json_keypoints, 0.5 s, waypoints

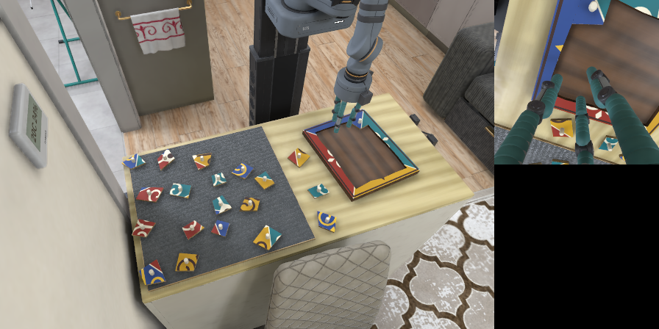R 483 -18 79, 0 0 -100, 34 94 1, 44. Base. Camera 1136 -566 921, -56 19 -81, 31 95 0
{"arm": {"points": [482.4, -18.9, 199.5, 472.0, -48.7, 79.3, 494.0, 11.8, 79.6]}, "base": [0.0, 0.0, 0.000]}

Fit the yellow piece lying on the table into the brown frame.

{"arm": {"points": [519.8, -165.2, 177.6, 519.3, -197.2, 57.6, 521.5, -132.8, 57.7]}}
